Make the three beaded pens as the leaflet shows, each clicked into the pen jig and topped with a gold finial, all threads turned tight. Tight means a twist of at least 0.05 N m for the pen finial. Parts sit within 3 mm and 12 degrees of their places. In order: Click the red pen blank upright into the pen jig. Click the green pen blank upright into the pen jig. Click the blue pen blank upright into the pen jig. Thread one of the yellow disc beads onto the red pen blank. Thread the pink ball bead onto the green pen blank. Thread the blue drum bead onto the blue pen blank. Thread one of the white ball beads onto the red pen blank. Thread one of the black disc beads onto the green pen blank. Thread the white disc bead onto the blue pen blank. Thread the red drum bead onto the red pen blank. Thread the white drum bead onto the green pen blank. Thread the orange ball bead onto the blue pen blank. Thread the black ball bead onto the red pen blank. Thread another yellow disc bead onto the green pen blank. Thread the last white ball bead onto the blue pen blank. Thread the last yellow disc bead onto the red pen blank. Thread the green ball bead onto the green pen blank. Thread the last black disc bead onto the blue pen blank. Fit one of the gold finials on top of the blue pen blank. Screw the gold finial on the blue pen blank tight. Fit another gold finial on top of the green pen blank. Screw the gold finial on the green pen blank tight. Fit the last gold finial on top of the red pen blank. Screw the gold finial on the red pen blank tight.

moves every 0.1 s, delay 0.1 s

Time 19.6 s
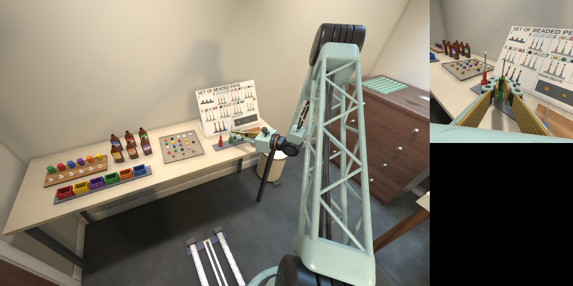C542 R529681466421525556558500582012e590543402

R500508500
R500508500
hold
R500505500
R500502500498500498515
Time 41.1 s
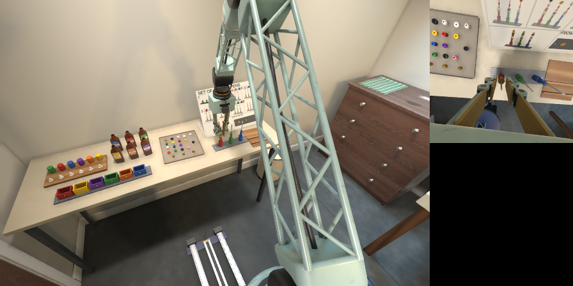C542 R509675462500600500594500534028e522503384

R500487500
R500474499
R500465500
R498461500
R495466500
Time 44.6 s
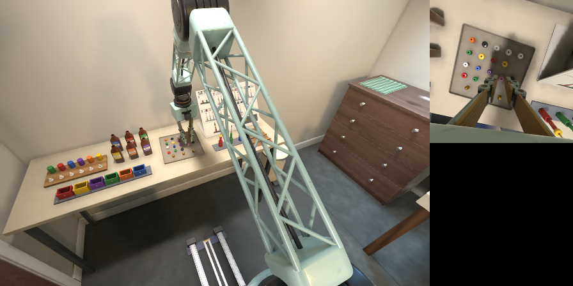C542 R459688464500600500587500549025e491520387

R500517500
R500514500
R500509500
R500504500
hold
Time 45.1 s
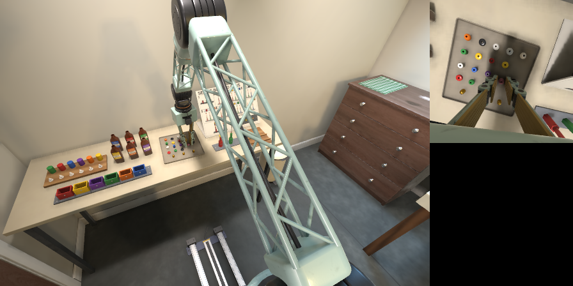C542 R459695464500600500587500549025e490525389

R500500500500500500488
hold
hold
hold
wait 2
R500494500
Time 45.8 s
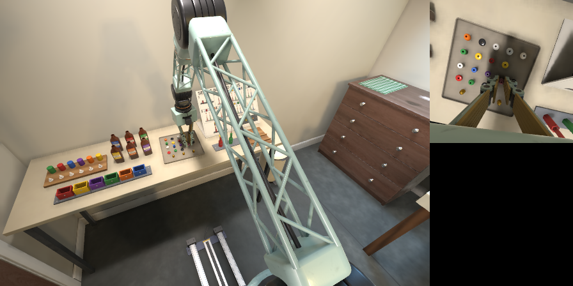C542 R459695464500600500587500549016e490525389

R501485500
R508473500
R516465501
R529461502
R539462503499500500500
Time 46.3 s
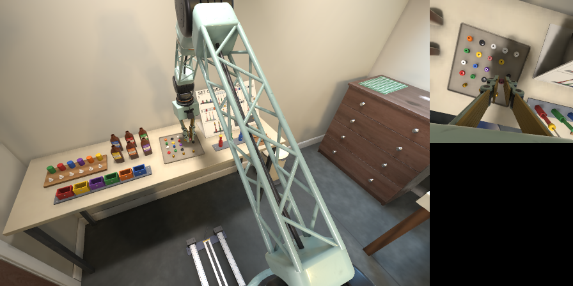C542 R464682465500600501587500550016e493517386

R544465503
R544464504
R543465504
R545466504
R548470504
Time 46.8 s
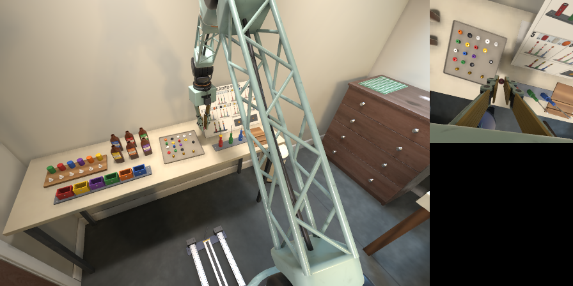C542 R487663466499600501587501550016e509502380

R551477504
R554487504
R554494504
R548499503
R540500503
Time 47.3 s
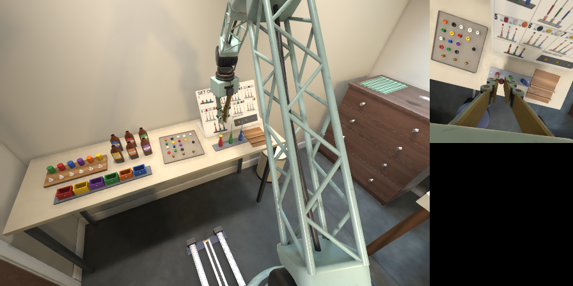C542 R512654468499600500587501550016e526495378

R528500502
R517500501
hold
hold
R500500500
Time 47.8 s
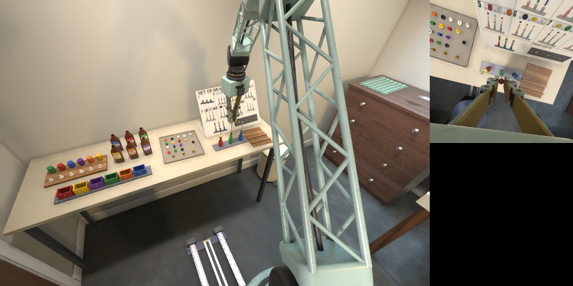C542 R525654469500600500587500550016e533495378

hold
R500501500
R500504500
R500508500
R500512500
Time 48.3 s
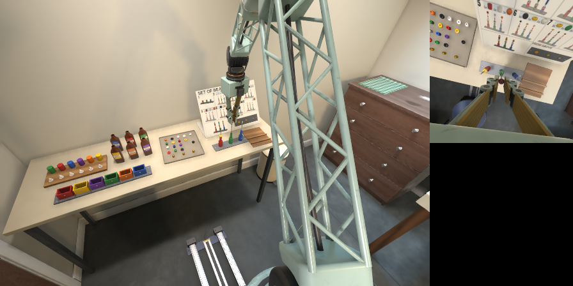C542 R525655469500600500587500550016e533495379

R500515500
R500521500
R500526500
R500530500
R500528500
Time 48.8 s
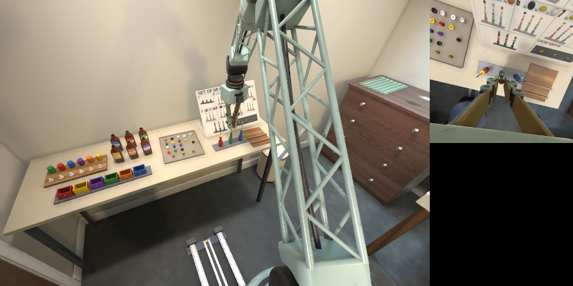C542 R525666469500600499587500550016e533500383

R500521500
R500513500501500500510
R500505500
hold
hold
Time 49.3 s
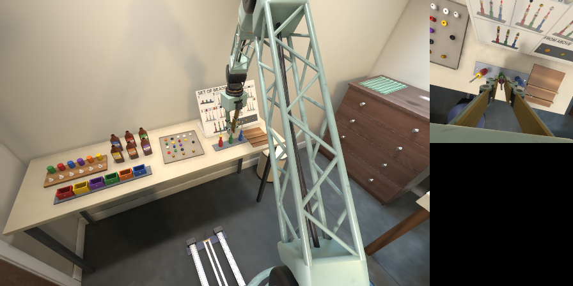C542 R525675469500600500587500550025e532505387

hold
hold
R500493500
R500485500
R500470500
R500461500
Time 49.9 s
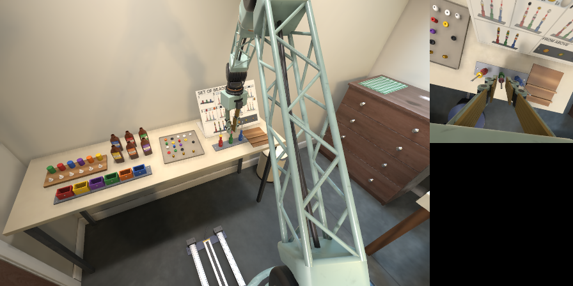C542 R525671469500600500587500550027e532503386

R497460499
R491468499
R478482498499501500500
R464493496499502500500
R452501495499503500500
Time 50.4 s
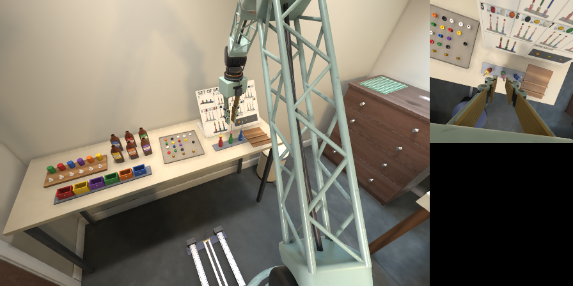C542 R521654469500600501587500549027e531494378

R446504494499503500496
R444509494500503500500
R445515494500503501500
R448521494500503501500
R450525495500503501500
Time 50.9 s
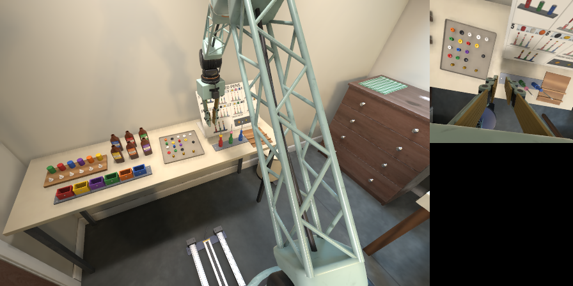C542 R493658466501600500590499544023e514497378

R449527495500502501500
R450527495501502502500
R451527494501503502500
R451527495501503501500
R450528495500503501500
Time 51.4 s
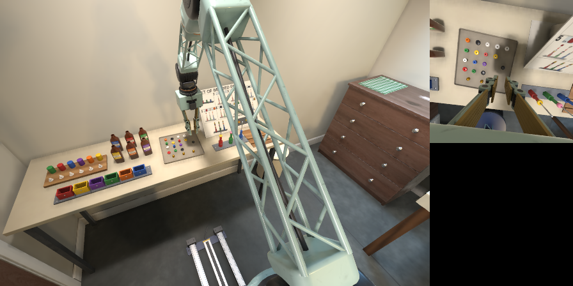C542 R466671463501600500592499539023e497508381

R451527494501503502500
R458523496501502502500
R465519496501502502500
R476513498
R486508498
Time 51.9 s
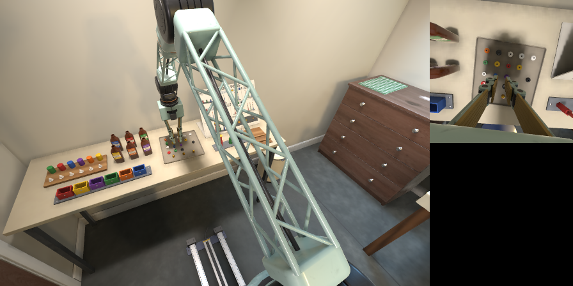C542 R442684460501600499594499534023e481520382

R494503500
R498501500
hold
hold
R500504500
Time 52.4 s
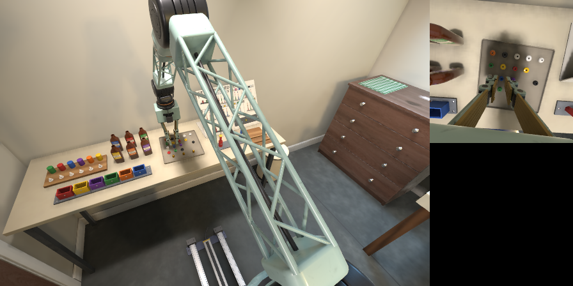C542 R438687460500600500594500534023e478522383

R500510500
R500516500
R500518500
R500514500
R500509501
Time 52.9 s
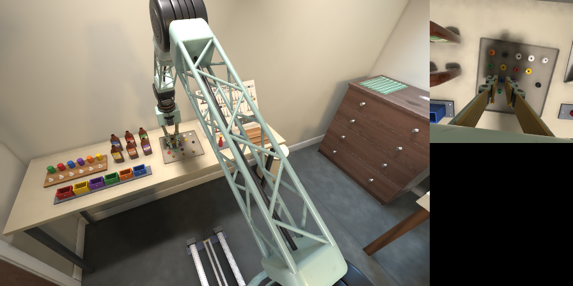C542 R438693460500600500594500534023e478526385

hold
R500502500
hold
R500500500500500500487
hold
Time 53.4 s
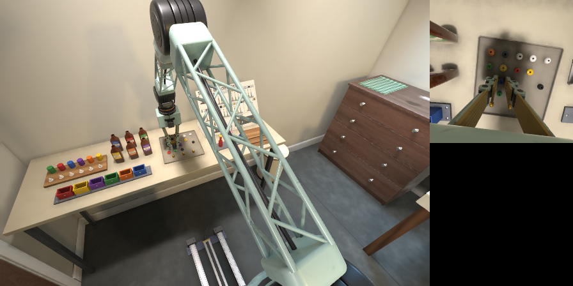C542 R438695460500600500594500534023e477527385

hold
hold
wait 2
R500493500
R501485500
R508475501
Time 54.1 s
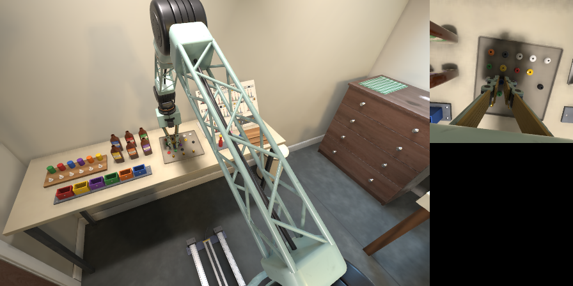C542 R438694460500600500594500534014e478527385

R517470503
R531470505
R542472507
R548474508
R550474507
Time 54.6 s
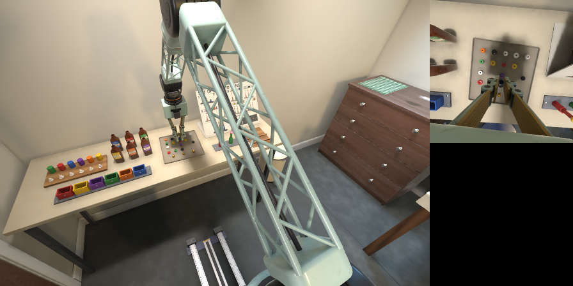C542 R450680462499600501594500534014e487515382

R549474508
R549474508
R549474508
R550474508
R550475508
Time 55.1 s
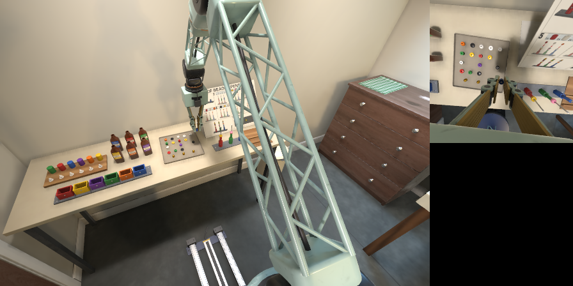C542 R477666466498600500594501534014e505504380

R551478508
R552483509
R554489509
R555495510
R556498509
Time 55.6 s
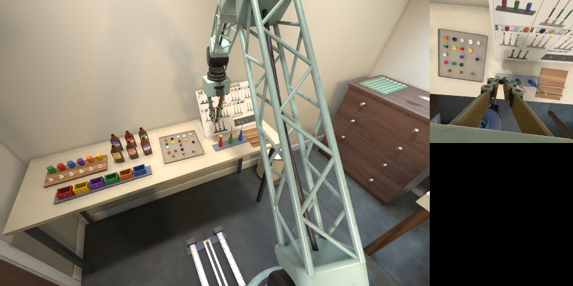C542 R504655470499600500594501534014e522497379

R555499509
R553500508
R547500507
R539500507
R527500505
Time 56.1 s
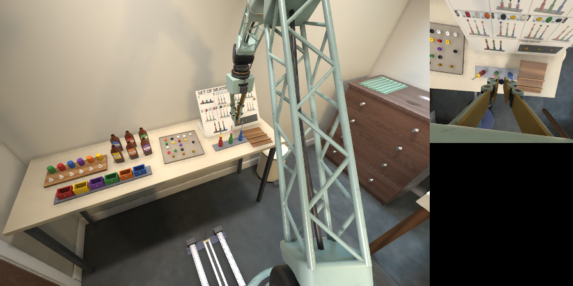C542 R533654475498600500594502534014e538498381

R516501503
R506501501
hold
hold
R500500500
